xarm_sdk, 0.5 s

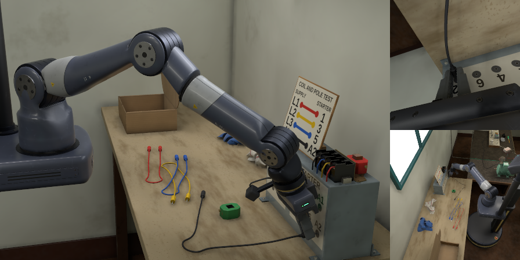R 607 -439 65, 38 1 -93, 1 100 1, 11. Base. Camera 93 -1364 643, 25 91 -32, 97 -26 1
arm.set_servo_cartesian([607.0, -438.8, 64.6, 179.2, 22.1, 178.9])
arm.set_gripper_position(83)
base.move(0.0, 0.0, 0.0)

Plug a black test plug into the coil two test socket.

arm.set_servo_cartesian([621.6, -438.7, 65.1, 179.1, 22.3, 178.5])
arm.set_gripper_position(0)
